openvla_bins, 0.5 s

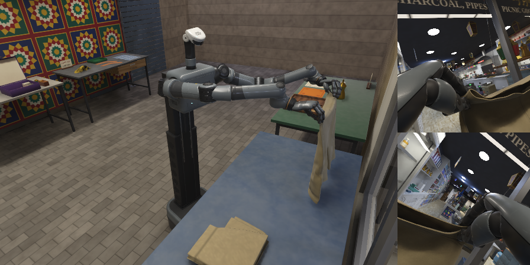R 582 -65 1219, 62 78 6, 57 -41 -71, 0, tips 16 40 124, 24 54 125, 6 52 127, -13 48 120. L 780 -216 1470, 5 92 -38, -42 36 83, 0, tips 15 -40 124, 24 -53 126, 6 -53 126, -13 -48 121. Base. Camera 1071, -5 -87 -49

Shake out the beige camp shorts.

96 168 178 144 122 153 0 128 128 128 128 128 128 128 128 128 128 128 128 97 167 176 138 137 132 0 128 128 128 128 128 128 128 128 128 128 128 128 128 128 128
